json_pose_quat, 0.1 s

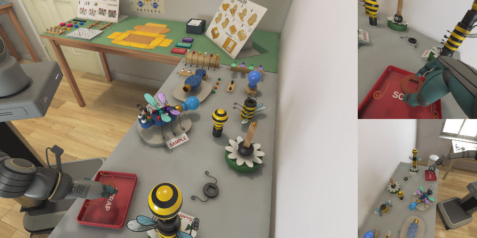R 406 -398 65, 20 39 -90, 89 -45 1, 27, tips 12 12 104, 13 66 105, 5 38 53. Base. Camera 571 -698 594, 11 71 -70, 99 -16 -2
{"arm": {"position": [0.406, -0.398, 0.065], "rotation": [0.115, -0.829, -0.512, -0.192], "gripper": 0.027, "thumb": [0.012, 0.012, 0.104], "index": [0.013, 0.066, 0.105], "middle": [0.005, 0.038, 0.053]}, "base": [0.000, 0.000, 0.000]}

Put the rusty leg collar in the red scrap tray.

{"arm": {"position": [0.405, -0.399, 0.054], "rotation": [0.115, -0.828, -0.514, -0.192], "gripper": 0.012, "thumb": [0.013, 0.025, 0.102], "index": [0.014, 0.053, 0.103]}}
